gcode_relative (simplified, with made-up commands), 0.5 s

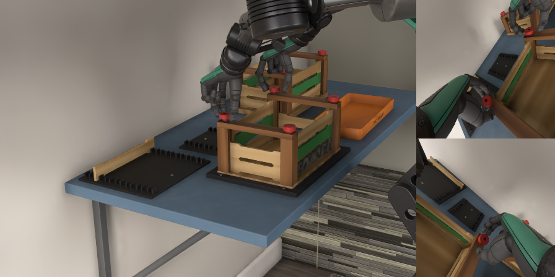R 517 -127 158, -1 1 -100, 100 8 -1, 36, tips 15 21 124, 24 72 125, 6 73 126, -10 40 66, -21 39 59. L 516 122 158, 0 1 -100, -88 47 0, 36, tips 15 -21 124, 24 -72 126, 6 -72 125, -10 -40 66, -21 -40 59. Base. Camera -284 1435 667, 51 -79 -35, -84 -54 -3

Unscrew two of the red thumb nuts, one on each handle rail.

T1 G91 G1 X0.9 Y0.3 Z-0.4 A-0.1 B-0.2 C-33.6 S36.4
T2 G91 G1 X0.8 Y-0.5 Z0.6 A0.0 B0.1 C-33.6 S36.5
